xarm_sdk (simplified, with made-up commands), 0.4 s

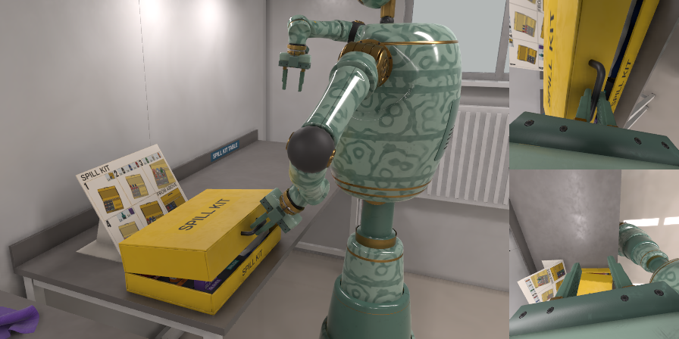R 380 -231 476, 10 0 -100, -98 -19 -10, 49. L 276 294 146, 73 2 -68, -68 -2 -74, 12. Base. Camera -210 1314 667, 42 -86 -30, -90 -43 -1
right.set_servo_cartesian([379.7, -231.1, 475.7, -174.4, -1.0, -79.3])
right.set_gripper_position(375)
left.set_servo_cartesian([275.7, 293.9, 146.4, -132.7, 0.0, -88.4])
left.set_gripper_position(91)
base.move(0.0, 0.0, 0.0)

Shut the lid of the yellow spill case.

right.set_servo_cartesian([380.6, -229.5, 475.6, -174.5, -1.0, -79.3])
left.set_servo_cartesian([278.3, 299.6, 139.6, -131.6, 1.5, -87.9])
left.set_gripper_position(68)
base.move(0.0, 0.2, 0.0)
